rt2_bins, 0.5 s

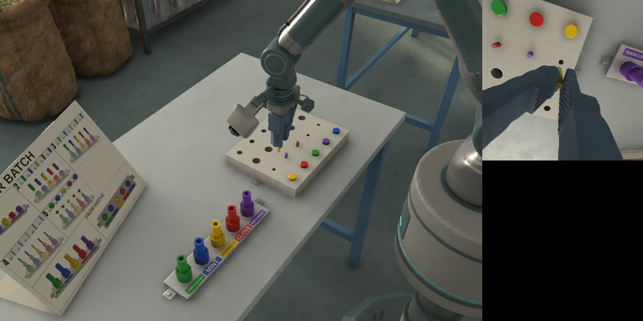R 515 -9 145, 1 1 -100, 25 97 1, 6. Base. Camera 220 849 929, 31 -66 -68, -92 -40 -4

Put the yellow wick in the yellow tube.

0 148 222 128 131 129 127 243 128 128 128
